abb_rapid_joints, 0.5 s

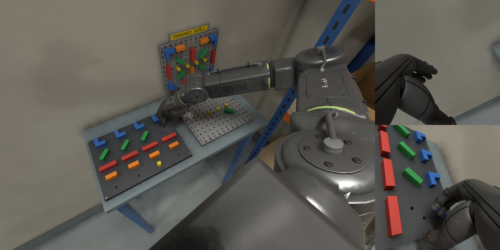R joints 69 70 -94 110 67 -33 11, 483 -256 948, 1 0 -100, 80 60 1, 30, tips 12 18 104, 20 60 105, 5 60 105, -8 34 55, -18 33 50. L joints 143 61 -128 129 81 -67 67, 460 220 1209, 0 0 -100, -100 0 0, 81, tips 13 10 103, 18 -89 104, 3 -90 105, -11 -90 102, -24 -88 86. Torso joints 819. Base. Head -38 53. Camera 111 -47 1481, 47 -37 -80, -62 -78 0
T_ROB_R: MoveAbsJ [69.0,70.3,-94.2,110.4,66.7,-32.8,11.2], vmax, fine, tool0;
T_ROB_R: g_MoveTo 29.8;
T_ROB_R: Set_thumb [12.3,18.1,104.5];
T_ROB_R: Set_index [19.9,60.5,105.2];
T_ROB_R: Set_middle [5.3,60.4,105.1];
T_ROB_R: Set_ring [-7.9,33.6,55.1];
T_ROB_R: Set_little [-17.8,32.7,49.7];
T_ROB_L: MoveAbsJ [143.1,60.8,-127.9,128.9,80.9,-66.8,67.4], vmax, fine, tool0;
T_ROB_L: g_MoveTo 80.6;
T_ROB_L: Set_thumb [12.6,10.3,103.3];
T_ROB_L: Set_index [17.7,-89.0,104.3];
T_ROB_L: Set_middle [3.3,-89.5,105.2];
T_ROB_L: Set_ring [-10.5,-90.1,102.1];
T_ROB_L: Set_little [-23.7,-87.9,85.7];
Set_torso [818.7];
Set_base [0.0,0.0,0.0];
Set_head [-38.5,52.9];

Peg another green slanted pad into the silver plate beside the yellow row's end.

T_ROB_R: MoveAbsJ [69.0,55.9,-93.8,108.5,53.8,-39.3,29.0], vmax, fine, tool0;
T_ROB_R: g_MoveTo 30.3;
T_ROB_R: Set_thumb [12.4,18.1,104.5];
T_ROB_R: Set_index [19.9,60.3,105.2];
T_ROB_R: Set_middle [5.3,60.5,105.1];
T_ROB_R: Set_ring [-8.0,33.5,55.1];
T_ROB_R: Set_little [-17.7,32.7,49.8];
T_ROB_L: MoveAbsJ [143.3,60.8,-127.7,128.9,81.2,-66.9,67.2], vmax, fine, tool0;
Set_torso [817.3];
Set_base [-0.1,-0.1,0.0];
